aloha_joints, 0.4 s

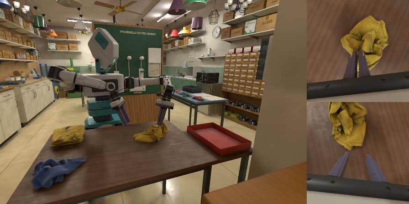R joints 112 14 -109 103 -83 53 32, 450 66 929, 21 32 -92, 82 -57 -1, 53. L joints 102 63 -107 94 111 -68 -44, 505 290 901, 12 -36 -93, -94 -35 2, 6. Torso joints 318. Base. Camera 1376 -228 1306, -86 46 -24, 47 88 0
[1.784, 1.105, -1.860, 1.632, 1.937, -1.192, -0.764, 0.05, 1.951, 0.251, -1.907, 1.791, -1.454, 0.926, 0.557, 0.41, 0.318, 0.000, 0.000, 0.000]

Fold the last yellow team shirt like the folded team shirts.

[1.781, 1.015, -1.873, 1.583, 1.962, -1.173, -0.786, 0.05, 1.981, 0.301, -1.942, 1.836, -1.459, 0.916, 0.595, 0.41, 0.319, 0.000, 0.000, 0.053]
